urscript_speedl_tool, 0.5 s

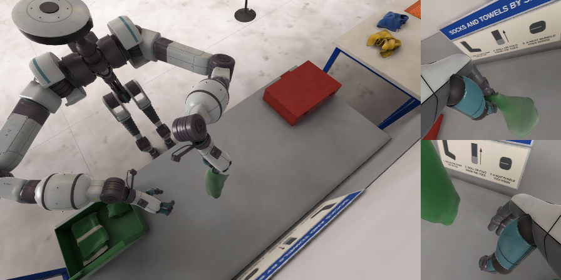R -289 980 157, 29 91 30, 71 0 -70, 59, tips 21 18 153, 30 97 155, 6 97 155. L -37 782 244, -12 99 6, -89 -13 44, 0, tips 19 -47 154, 30 -63 155, 6 -61 154. Base. Camera 1988, -6 90 42, 100 7 0

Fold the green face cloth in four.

speedl(in_tool([0.000, 0.000, 0.000, 0.00, 0.00, 0.00]), a=5) # right
rq_move(128) # right
set_thumb([0.000, 0.000, 0.000]) # right
set_index([0.000, 0.000, 0.000]) # right
set_middle([0.000, 0.000, 0.000]) # right
speedl(in_tool([0.000, 0.000, 0.000, 0.00, 0.00, 0.00]), a=5) # left
rq_move(255) # left
set_thumb([0.000, 0.000, 0.000]) # left
set_index([0.000, 0.000, 0.000]) # left
set_middle([0.000, 0.000, 0.000]) # left
set_base([0.000, 0.000, 0.000])
